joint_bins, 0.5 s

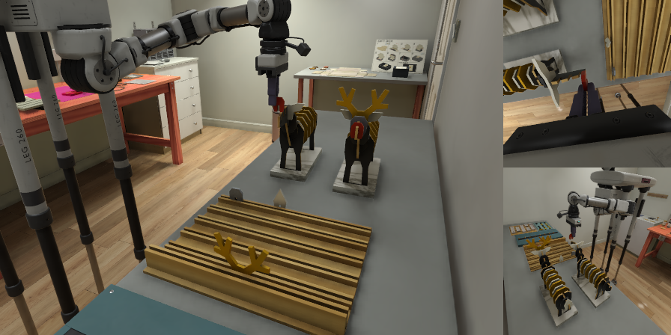R joints -83 103 80 108 74 95 -29, 649 208 282, 0 -1 -100, 2 -100 1, 5. Torso joints 672. Base. Camera 955 -640 493, -37 83 -41, 92 40 -2

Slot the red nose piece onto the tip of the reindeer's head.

130 121 134 131 137 126 122 0 131 128 128 128
